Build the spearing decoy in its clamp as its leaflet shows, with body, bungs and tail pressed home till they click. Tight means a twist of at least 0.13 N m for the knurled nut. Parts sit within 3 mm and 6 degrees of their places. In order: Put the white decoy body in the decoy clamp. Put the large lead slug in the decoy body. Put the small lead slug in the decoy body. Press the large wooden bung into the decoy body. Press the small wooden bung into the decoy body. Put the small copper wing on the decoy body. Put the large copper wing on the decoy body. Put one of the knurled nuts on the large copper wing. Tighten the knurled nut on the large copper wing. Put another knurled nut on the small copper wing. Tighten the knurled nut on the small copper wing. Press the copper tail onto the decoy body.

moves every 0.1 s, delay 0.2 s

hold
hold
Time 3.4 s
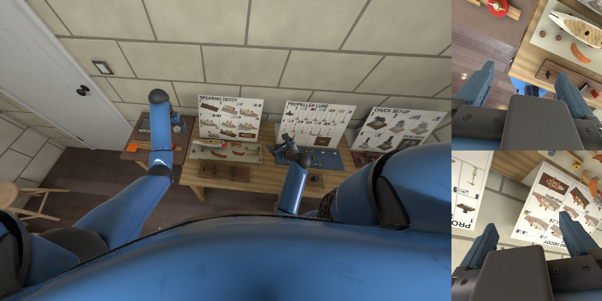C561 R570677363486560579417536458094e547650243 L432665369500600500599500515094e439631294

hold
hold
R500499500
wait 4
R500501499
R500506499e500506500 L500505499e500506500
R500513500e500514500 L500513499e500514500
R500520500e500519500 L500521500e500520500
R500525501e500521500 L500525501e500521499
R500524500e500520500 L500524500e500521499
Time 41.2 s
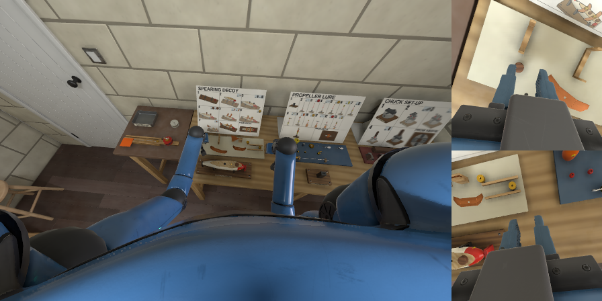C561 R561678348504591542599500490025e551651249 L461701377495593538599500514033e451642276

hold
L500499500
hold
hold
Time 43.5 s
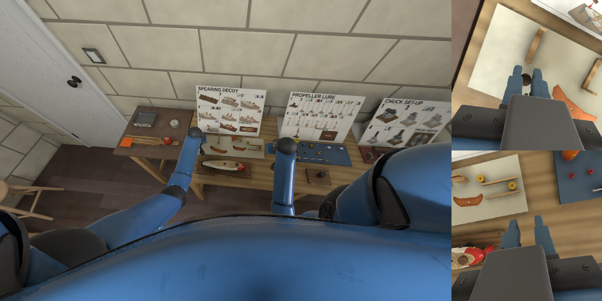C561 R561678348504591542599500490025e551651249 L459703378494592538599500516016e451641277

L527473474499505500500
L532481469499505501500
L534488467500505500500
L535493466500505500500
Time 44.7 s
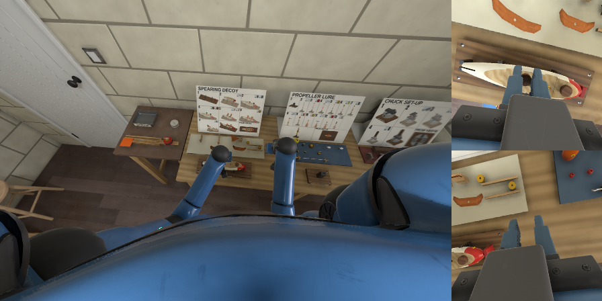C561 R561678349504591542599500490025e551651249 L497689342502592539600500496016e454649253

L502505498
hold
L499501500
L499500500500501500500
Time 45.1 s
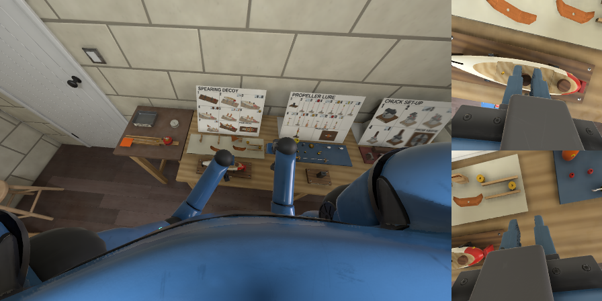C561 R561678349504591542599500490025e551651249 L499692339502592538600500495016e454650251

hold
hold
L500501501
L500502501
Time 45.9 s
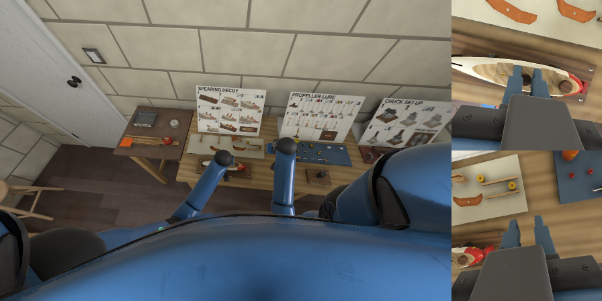C561 R561678348504591542599500490025e551651249 L499693340502592538600500494016e454650251

hold
L500503500
L500507500
L500510500
L500514500
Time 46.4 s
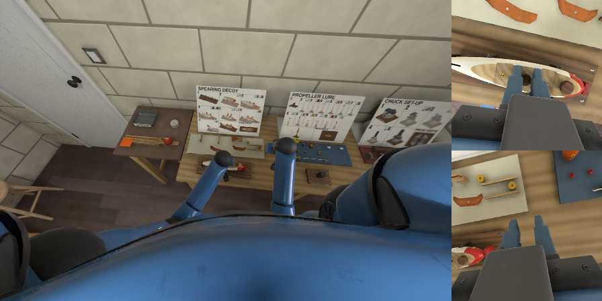C561 R561678349504591542599500490025e551651249 L499694340503592538600500494016e454650251

L500515500
hold
hold
L500512500499500500500
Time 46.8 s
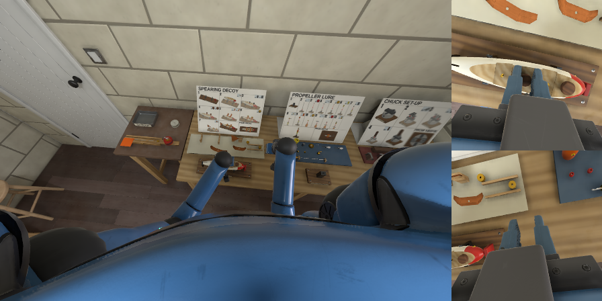C561 R561678349504591542599500490025e551651250 L499695341503592539600500494017e454650252

hold
L500511500
L500505500499500500500
L500499500
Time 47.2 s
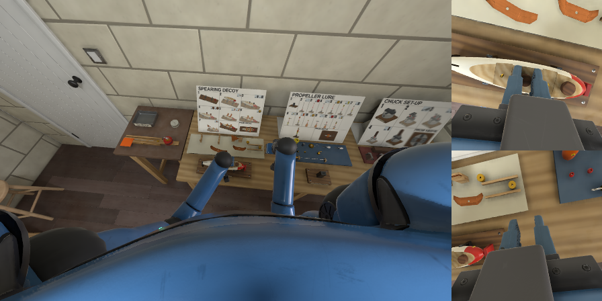C561 R561678349504591542599500490025e551651250 L499695341502592540600500494017e454650252

L500498500
hold
L501497500
L501497500501500500500
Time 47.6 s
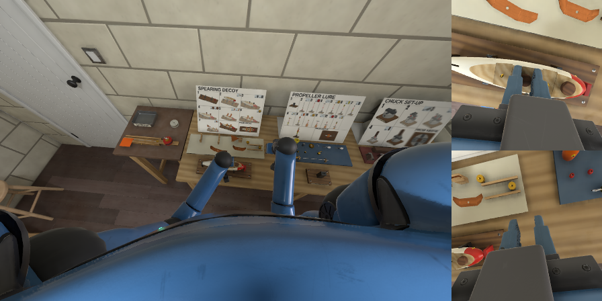C561 R561678348504591542599500490025e551651248 L498695339502592538600500494017e454650250

hold
L501498500500500500511
hold
L500499500
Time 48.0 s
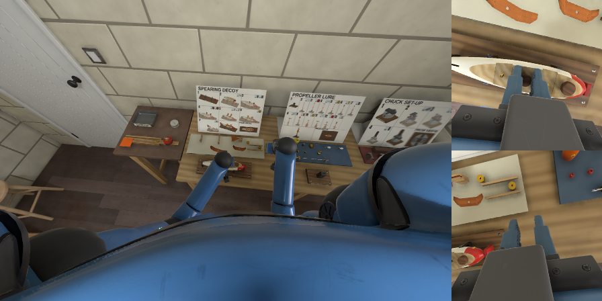C561 R561678348504591542599500490025e551651249 L499695340502592539600500494017e454650250

hold
hold
L500501499
hold
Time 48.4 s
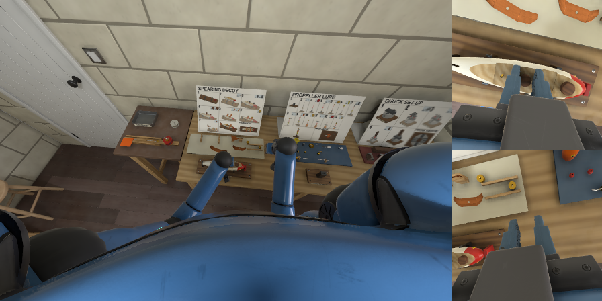C561 R561678349504591542599500490025e551651249 L499695340502592539600500494028e454650251

hold
hold
R492502505499507503512 L500493500
R483504510497515507500 L499484500
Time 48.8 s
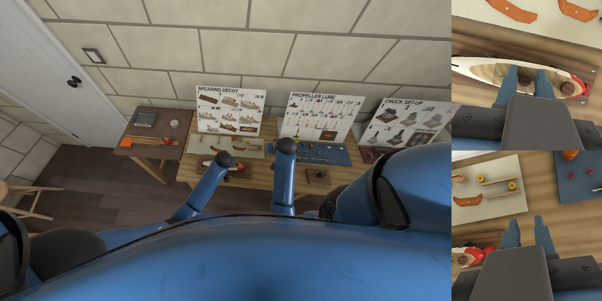C561 R561678348504591542599500490025e551651249 L499695340502592539600500494028e454650250

R475508515494522510500 L492476499500498500500
R469512519493528512500 L483472498500496500500
R464516521492533513500 L472471497500495500500
R461518522491537513500 L463473496500495500500
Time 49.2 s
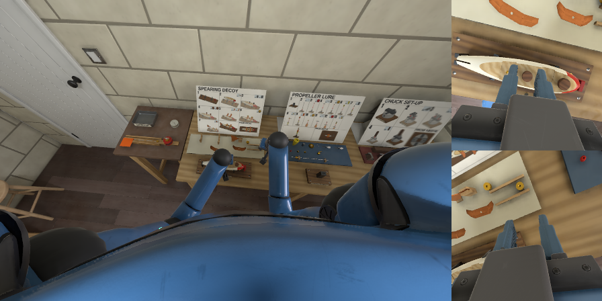C561 R552681354504594535593510464037e551651255 L496687339501592539600500496028e453650251

R460519523491540511500 L456480495500495501500
R462521522491540510500 L453487494500495501500
R466525519491540509500 L452493493501495500500
R470528517491540508500 L451496493501495500500
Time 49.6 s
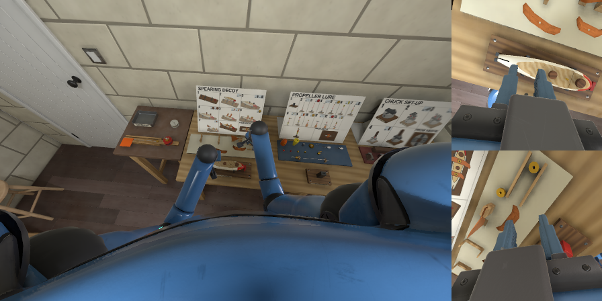C561 R535690364503598520555515418037e548649273 L479677337498592539600500504028e450650247

R477529512492535505500 L451496494500495501500
R485528508493529503500 L452496494500494501500
R490524504495523503500 L451496494501494501500
R495517502496516502500 L451497494501495501500
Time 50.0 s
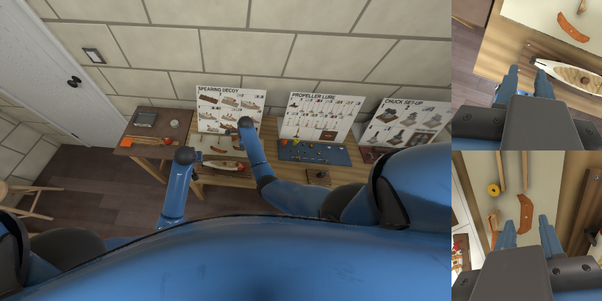C561 R524702370502600505502505400037e543644288 L458674334496592540599500511028e446651239

R498509501498508501500 L451499494501495501500
L452501494501495500500
L458505494501495500500
L465509496500496501500
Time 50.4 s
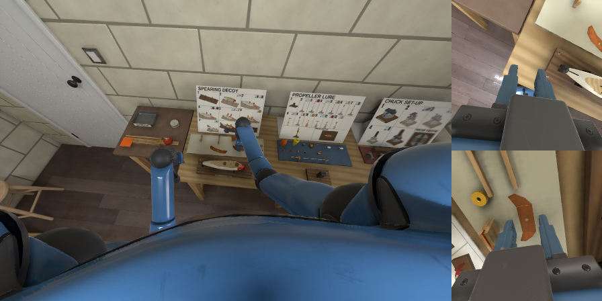C561 R521709371500600500482500402037e541641294 L436674332492591541598500519028e445651235

L475511497500497501500
L484509498
L493506499
L498502500
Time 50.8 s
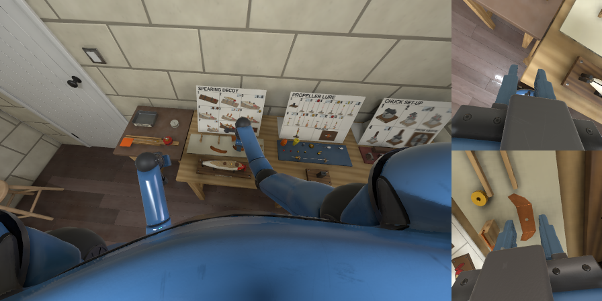C561 R521709371500600500482500402037e541641294 L423677330490591541597500524028e446651233

L500500500500499500500
hold
hold
R501504499
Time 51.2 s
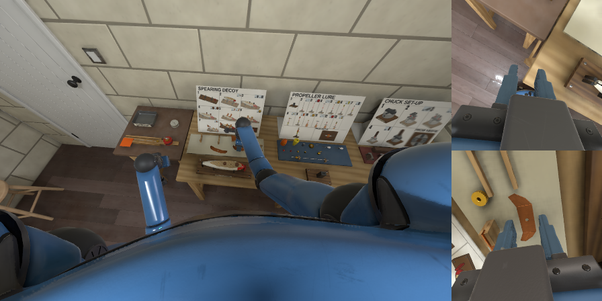C561 R521709371500600500482500402037e541641294 L421678330490591541597500525028e446651233

R501508499
R501509499500501500500
R500506500500501500463
R500504500
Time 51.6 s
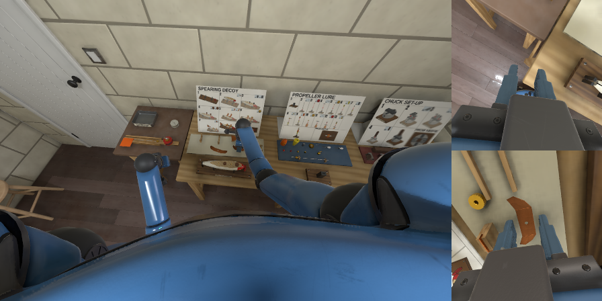C561 R522711371500600500482500402037e541641294 L421678330490591541597500525028e446651233

hold
hold
hold
hold
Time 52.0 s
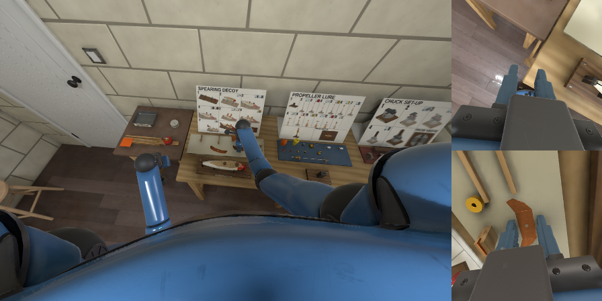C561 R522713371500600500481500402025e541640295 L421678330490591541597500525028e446651233

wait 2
R500495500
R499487499500497500500
R496476496500485500500
R491467491500472500500
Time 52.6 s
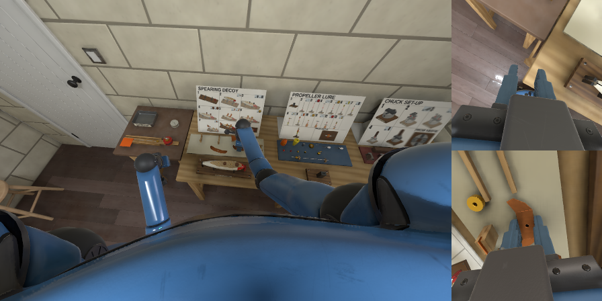C561 R522711371500600500482500402023e541641294 L421678330490591541597500525028e446651233

R484466483500463500500
R477469476500457499500
R470476470499455499500
R465482465499455500500
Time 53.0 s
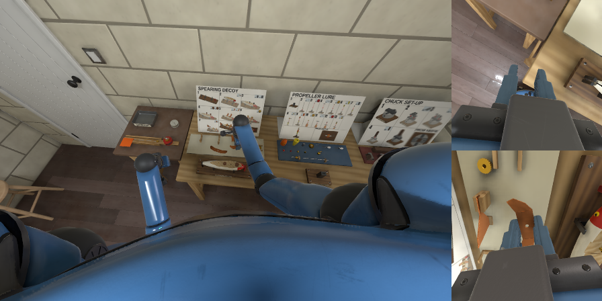C561 R516697365500600501527501404023e540643290 L421678330490591541597500525028e446651233

R463488462499454500500
R463492462499455500500
R467497467499461500500
R473501472499467500500
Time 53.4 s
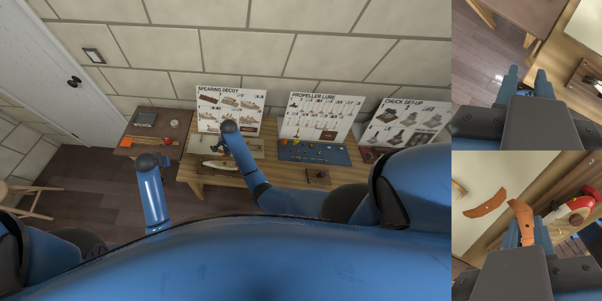C561 R501690350500600500582500443023e538646281 L421678330490591541597500525028e446651233

R481506480500475500500
R487508487500482500500
R493507494499490500500
R498505498
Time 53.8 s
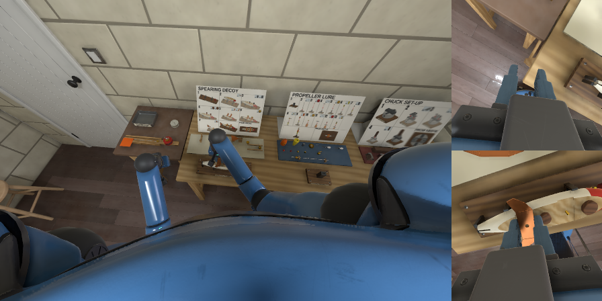C561 R491691339501600500599499485023e536647275 L421678330490591541597500525028e446651233

R500503500500500501500
hold
hold
hold
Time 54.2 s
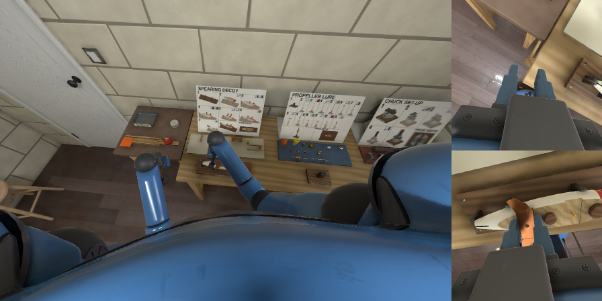C561 R489693338500600500600500491023e536647275 L421678330490591541597500525028e446651233

hold
R501501500
R501503500
R500505500
R500505499
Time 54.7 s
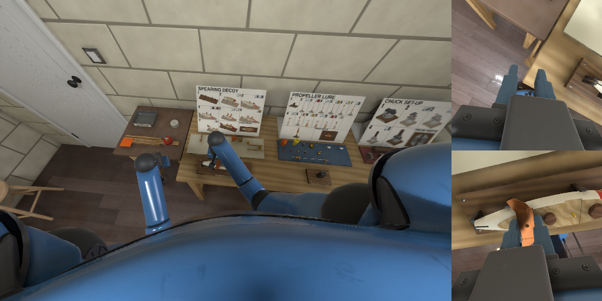C561 R490694338500600500600500491023e536647275 L421678330490591541597500525028e446651233

R500505499
R500503500
hold
hold
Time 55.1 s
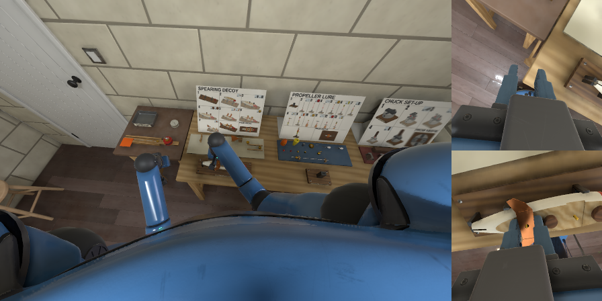C561 R490696338500600500600500491023e536647274 L421678330490591541597500525028e446651233

R500500500500500500510
R500500500500500500504
hold
hold
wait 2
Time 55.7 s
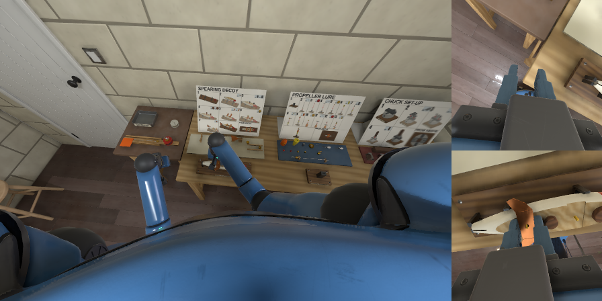C561 R490696338500600500600500491027e536647274 L421678330490591541597500525028e446651233

hold
R500492499
R500485500500502500510
R500481505500513500500
R500481510500526500500
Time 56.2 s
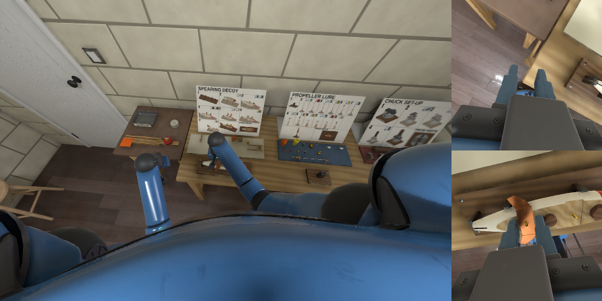C561 R490694338500600500600500491027e536647274 L421678330490591541597500525028e446651233

R498487517500535500500
R498496523500539500500
R498504528500540500500
R497510531500541500500
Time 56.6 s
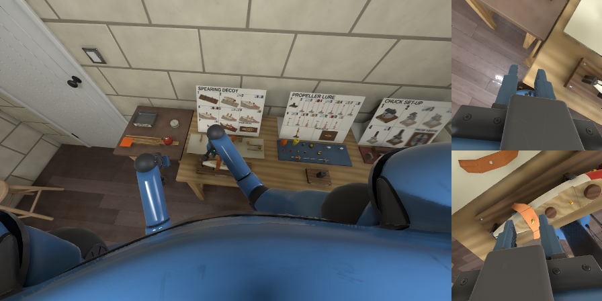C561 R489688344500600500587500450037e534646279 L421678330490591541597500525028e446651233

R497515530500541500500
R498519529501541500500
R498522527501541500500
R498524523501540500500
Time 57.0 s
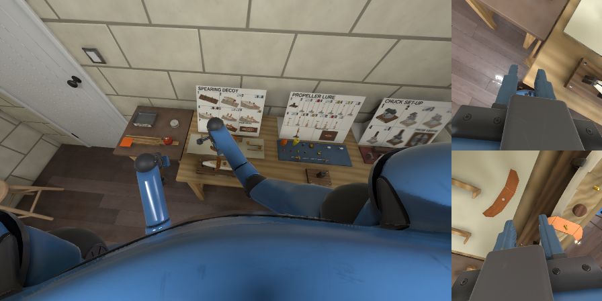C561 R488693357500600499541499409037e530641288 L421678330490591541597500525028e446651233

R499524517501536500500
R499523511501530501500
R499519507501523501500
R500513504501516500500
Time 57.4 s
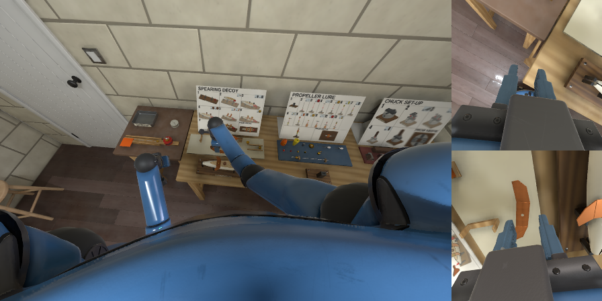C561 R487704366501600499484500401037e527636297 L421678330490591541597500525028e446651233

R500507501500508500500
hold
hold
hold
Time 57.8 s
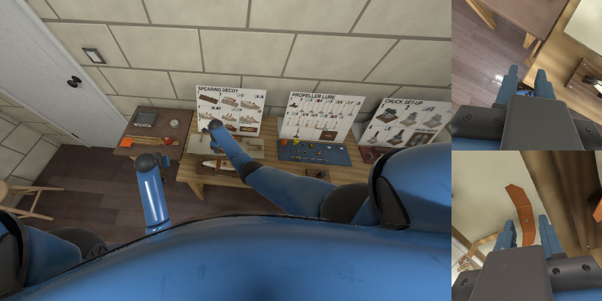C561 R487709368500600500465500407037e526634300 L421678330490591541597500525028e446651233

R500504500
R500508500
R500509500
R500507500500500500463
R500504500
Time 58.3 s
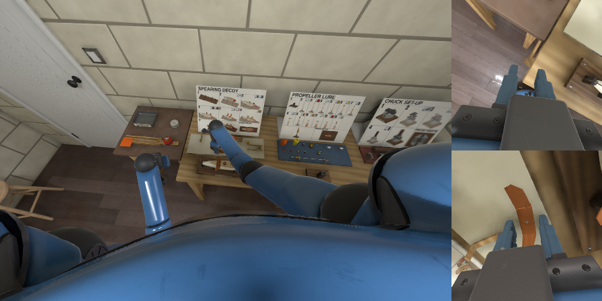C561 R487710368500600500465500406037e525634300 L421678330490591541597500525028e446651233

R500502499
hold
hold
hold
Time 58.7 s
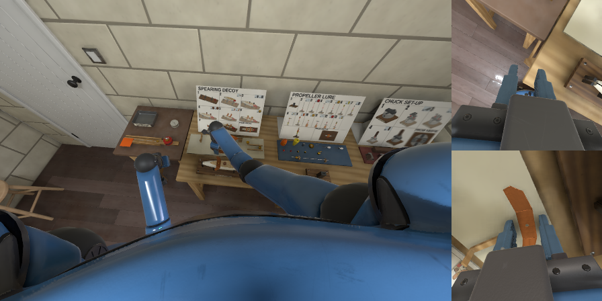C561 R487713368500600500465500406037e525633301 L421678330490591541597500525028e446651233

hold
hold
hold
R501495500
R501488499500498500500
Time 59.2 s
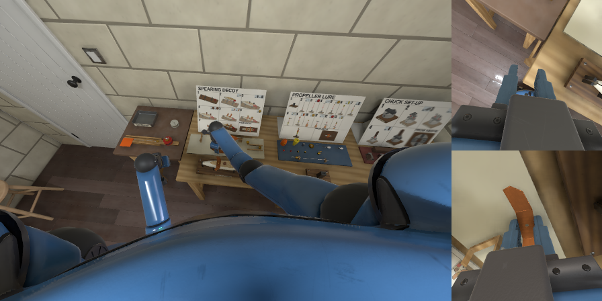C561 R487713368500600500465500406023e525633301 L421678330490591541597500525028e446651233

R502480497500487500500
R503474494500474500500
R507472489500466500500 L500499499
R510473484500461500500
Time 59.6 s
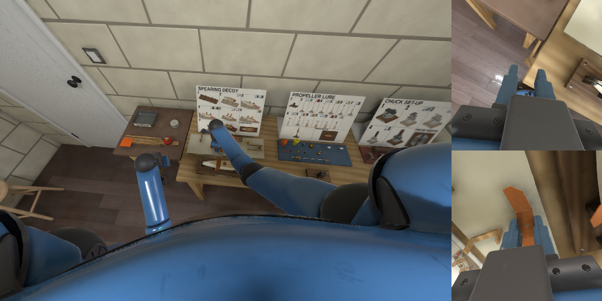C561 R488706367500600500478500402023e526635298 L421678330490591541597500525028e446651233

R513477480500459499500
R516481476500459499500
R518486472499459499500
R520489470499459499500
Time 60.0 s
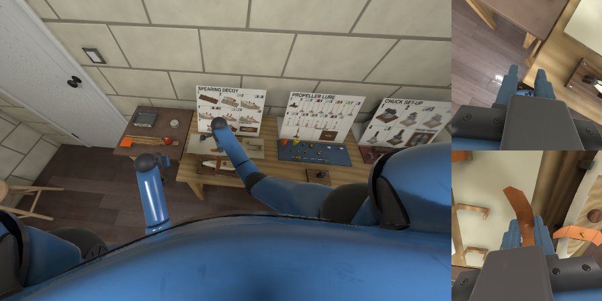C561 R493695359500600501537501407023e531640290 L421678330490591541597500525028e446651233

R521492469499459500500
R521495469500459500500
R517498473500464499500
R514501477499470499500
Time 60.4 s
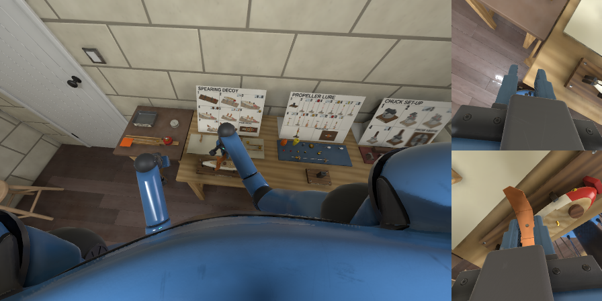C561 R501690346500600500585501447023e538646278 L421678330490591541597500525028e446651233

R510504484499477499500
R507507490500484500500
R503507495500491500500
R501505498
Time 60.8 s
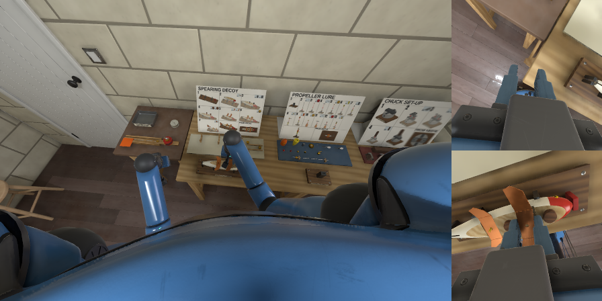C561 R507691338500600500599500486023e543649269 L421678330490591541597500525028e446651233

hold
hold
hold
R500501500
R500502500
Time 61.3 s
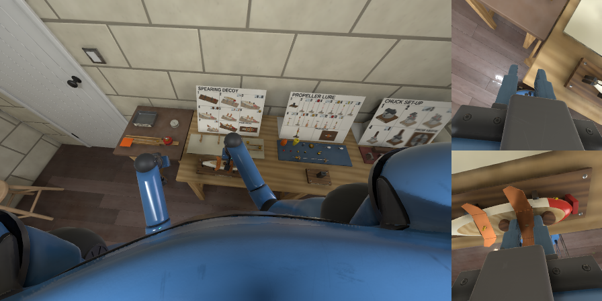C561 R508693336500600500600500491023e544650267 L421678330490591541597500525028e446651233

R500503500
R500504500
R500505500
R500505500
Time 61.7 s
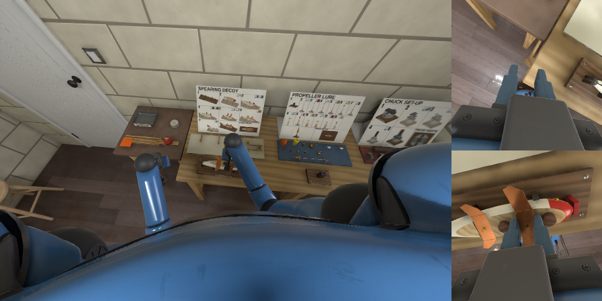C561 R508694336500600500600500491023e544650267 L421678330490591541597500525028e446651233

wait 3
R500500500500500500510
R500500500500500500504
hold
R500499500
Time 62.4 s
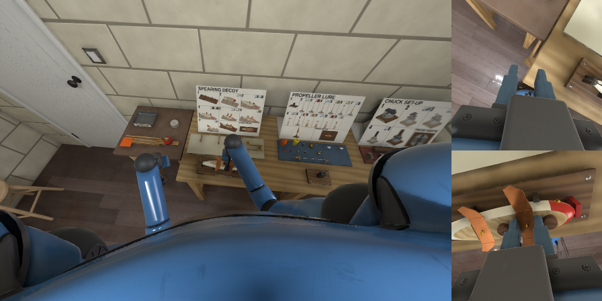C561 R508696337500600500600500491023e544650267 L421678330490591541597500525028e446651233

hold
hold
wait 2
R501492500
R502485501500499500504
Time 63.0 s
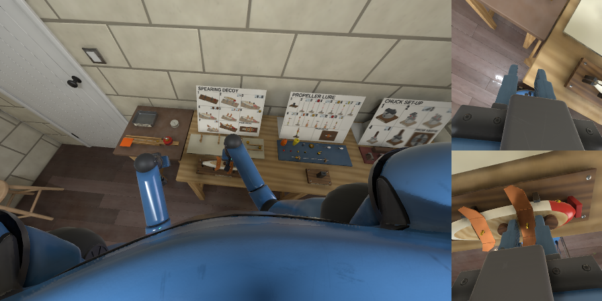C561 R507696337500600500600500491027e544650267 L421678330490591541597500525028e446651233

R509482506500495499500
R518484513500490499500
R526490520500487500500
R532498524500485500500
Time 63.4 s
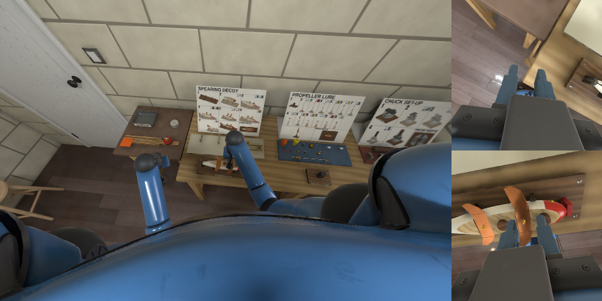C561 R510690339501600500600499496031e544650268 L421678330490591541597500525028e446651233

R535503526500484500500
R535506527500484500500
R536508526500484499500
R536508526500484499500
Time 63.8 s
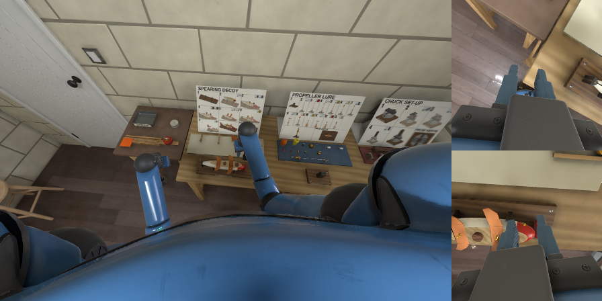C561 R524689349500600500598500520031e545649273 L421678330490591541597500525028e446651233

R535509527500484500500
R535511526501484500500
R533514524501484499500
R530517523501484499500
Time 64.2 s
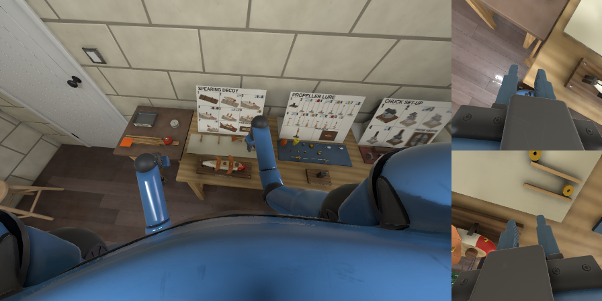C561 R540694361500600499590501543031e548646282 L421678330490591541597500525028e446651233

R524519518500486500500
R518520513500488500500
R512518509501491500500
R507514505501494499500
